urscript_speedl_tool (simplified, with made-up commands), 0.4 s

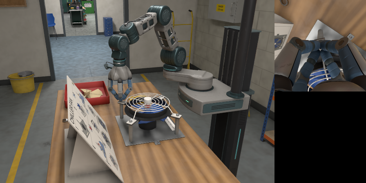R -84 472 1082, 0 100 0, 100 0 4, 6, tips 0 -12 158, 13 0 158, 0 13 158, -13 0 158. Base. Camera 597, 0 38 92, 100 1 0

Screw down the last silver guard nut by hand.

speedl(in_tool([0.001, 0.001, 0.024, 0.00, 0.00, -0.98]), a=5)
rq_move(247)
set_thumb([0.000, 0.000, 0.000])
set_index([0.000, 0.000, 0.000])
set_middle([0.000, 0.000, 0.000])
set_ring([0.000, 0.000, 0.000])
set_base([0.000, 0.000, 0.000])
